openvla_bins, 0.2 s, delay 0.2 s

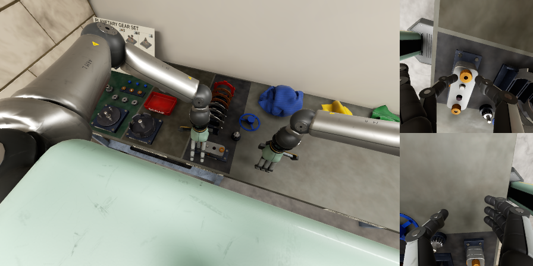R 299 122 734, 0 46 89, -32 84 -44, 70, tips 0 -45 145, 23 43 147, 0 43 147, -23 43 147. L 2 42 764, 1 46 89, 15 -88 45, 32, tips 0 26 145, 23 -102 129, 0 -24 147, -23 -103 129. Base. Head 19 62. Camera 1637, 0 -47 -88

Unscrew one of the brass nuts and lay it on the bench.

128 128 128 128 128 128 142 128 128 128 128 128 128 128 128 128 128 128 128 128 128 128 129 167 206 66 128 128 128 128 128 128 128 128 128 128 128 128 128 128 128 128 128
